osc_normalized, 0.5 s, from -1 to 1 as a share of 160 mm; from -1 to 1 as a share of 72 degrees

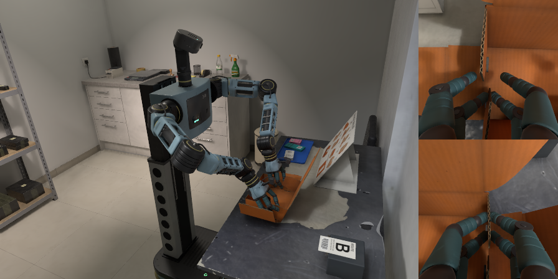R 519 -131 59, 62 2 -78, 4 -100 0, 0, tips 19 -5 129, 19 7 130, -19 7 130, -19 -5 131. L 474 94 38, 31 1 -95, 3 -100 0, 37, tips 18 27 131, 19 -26 131, -19 -5 128, -19 9 130. Base. Camera 829 -1134 856, -47 78 -41, 87 48 -7

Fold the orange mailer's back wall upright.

[-0.002, 0.001, -0.004, 0.000, -0.004, 0.004, 1.00, 0.000, 0.000, 0.000, 0.000, 0.000, 0.000, 0.000, 0.000, 0.000, 0.000, 0.000, 0.000, 0.000, 0.000, 0.000, 0.000, 0.000, 0.000, 0.33, 0.000, 0.000, 0.000, 0.000, 0.000, 0.000, 0.000, 0.000, 0.000, 0.000, 0.000, 0.000, 0.000, 0.000, 0.000]
